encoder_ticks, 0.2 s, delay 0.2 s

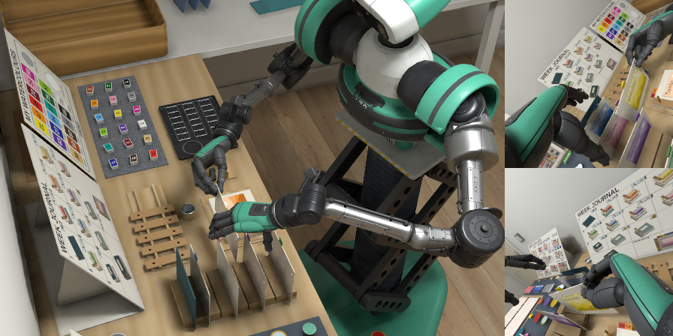R joints -3 33 -10 130 37 -33 71, 478 -89 168, 32 89 -32, 95 -32 3, 0, tips 15 42 124, 24 54 125, 6 54 125, -10 40 61, -21 39 55. L joints 70 52 -58 105 84 -54 -9, 539 90 206, 12 -19 -98, -56 80 -22, 96, tips 15 12 123, 21 -106 124, 4 -106 125, -13 -107 122, -28 -104 102. Torso joints 243. Base. Camera 1242 1022 1553, -44 -56 -70, -79 61 1
2011,2419,1935,3526,2471,1676,2858,0,15,42,124,24,54,125,6,54,125,-10,40,61,-21,39,55,2844,2637,1387,3248,3003,1431,1949,96,15,12,123,21,-106,124,4,-106,125,-13,-107,122,-28,-104,102,243,0,0,2048

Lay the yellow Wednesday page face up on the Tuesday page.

1867,2592,2117,3568,2701,1685,2886,0,17,61,116,22,45,122,5,44,121,-10,41,58,-21,40,53,2844,2637,1387,3247,3003,1431,1948,96,15,12,123,21,-106,124,4,-106,125,-13,-107,122,-28,-104,102,243,0,0,2048
